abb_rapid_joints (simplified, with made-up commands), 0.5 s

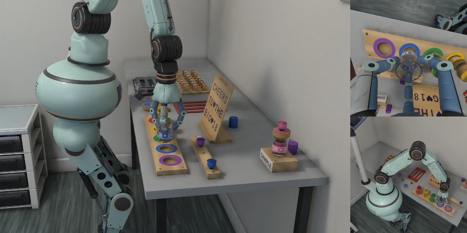R joints 63 40 105 12 32 -143, 209 -444 96, 0 0 -100, 34 94 0, 41, tips 0 -30 146, 27 14 146, -21 12 146. Torso joints 290. Base. Camera 41 -1601 594, 15 92 -37, 99 -16 1
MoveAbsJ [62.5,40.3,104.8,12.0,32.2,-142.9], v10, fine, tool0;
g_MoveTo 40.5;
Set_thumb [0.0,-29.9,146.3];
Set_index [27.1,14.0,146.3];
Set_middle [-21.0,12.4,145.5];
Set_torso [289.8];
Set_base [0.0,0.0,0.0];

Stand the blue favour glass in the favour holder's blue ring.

MoveAbsJ [62.4,40.8,105.1,12.2,31.3,-143.1], v20, fine, tool0;
g_MoveTo 25.6;
Set_thumb [1.0,-12.7,139.4];
Set_index [8.0,-3.0,135.3];
Set_middle [-11.1,4.3,140.5];
Set_base [-0.2,-0.1,0.0];
